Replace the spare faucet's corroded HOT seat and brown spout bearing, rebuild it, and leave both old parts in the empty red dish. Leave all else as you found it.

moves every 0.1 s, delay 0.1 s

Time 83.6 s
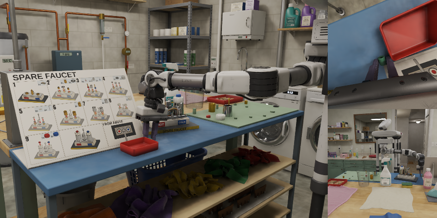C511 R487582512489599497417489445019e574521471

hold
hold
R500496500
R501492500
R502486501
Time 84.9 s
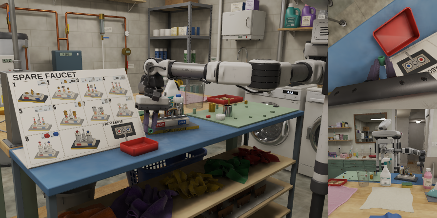C511 R487572508491600497406491467017e574515470

R497499484498532497500
R497500485498533497500
R497501486499534497500
R498501488499534497500
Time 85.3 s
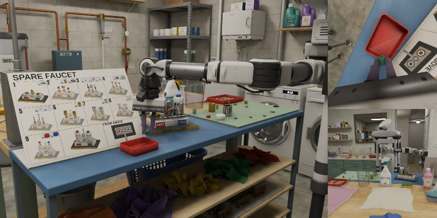C511 R486571501495600498401495514017e574514469

R498501489499533497500
R499501492500531497500
R499502494500528498500
R499502496500523498500
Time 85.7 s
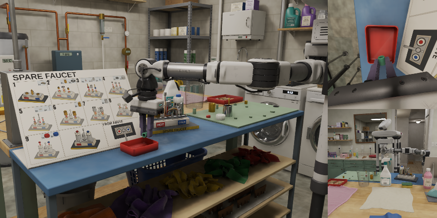C511 R486572497498600499419499559017e574514470

R500501498500517498500
R500501499500510499500
R500500500
hold
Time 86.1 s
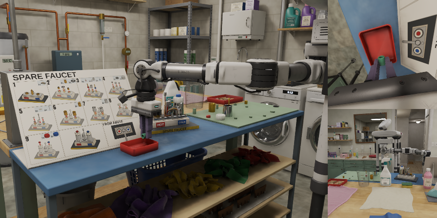C511 R485573496500600500434500575017e573514471

hold
R500507500
R500515500
R500518500
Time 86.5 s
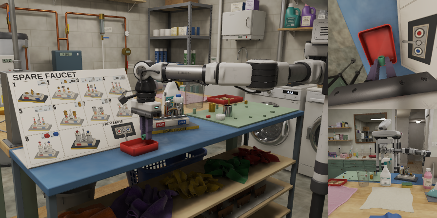C511 R485575496500600499434500575017e573515472

R500517500
R500512500
R500507500
hold
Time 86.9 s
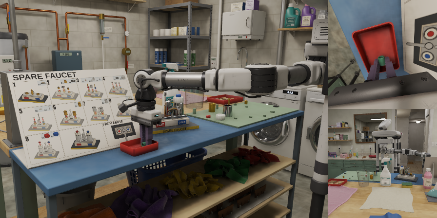C511 R485581496500600499434500575017e573518472

hold
hold
R500502500
R500503500
R500500500
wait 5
R500500500500500500513
hold
hold
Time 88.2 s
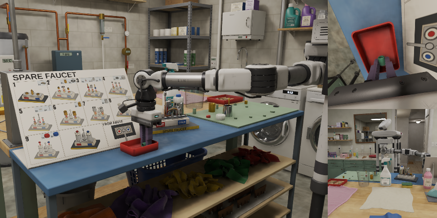C511 R485581496500600499434500575017e573518472

hold
hold
R500494500
R500486500
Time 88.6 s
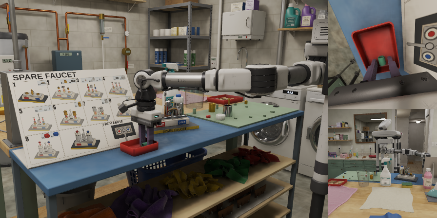C511 R485581496500600499434500575030e573518472

R501473501
R502462503
R510462513500501500500
R520471526
